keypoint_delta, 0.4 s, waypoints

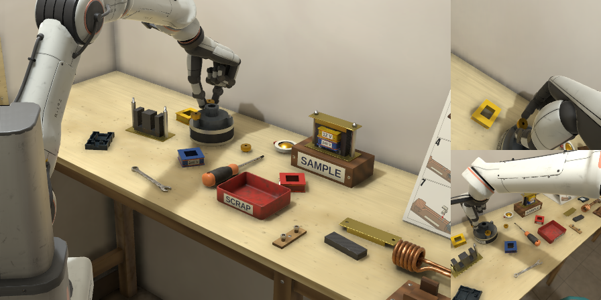R -38 711 1782, -1 100 2, 71 0 71, 10, tips 21 46 176, 22 90 179, 10 63 90, -14 60 80, -31 59 72. Base. Camera 799, 0 43 90, 100 -1 0

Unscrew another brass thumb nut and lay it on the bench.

R499500501488499509517499487t500495500i499504499m500500503r500497504l501497503 B500500500
